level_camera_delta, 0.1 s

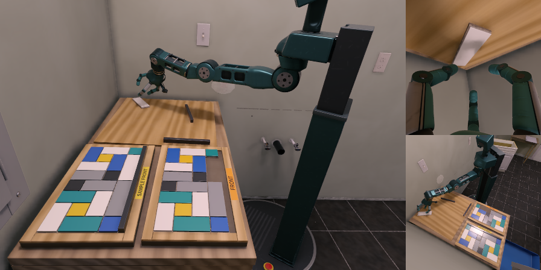R -305 469 1317, -66 72 21, -70 -50 -50, 68, tips 0 -43 153, 37 21 153, -36 21 153. Base. Camera 565, 3 49 87, 100 -6 0

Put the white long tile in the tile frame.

R497502499510483494501t500500500i500500500m500500500 B500500500
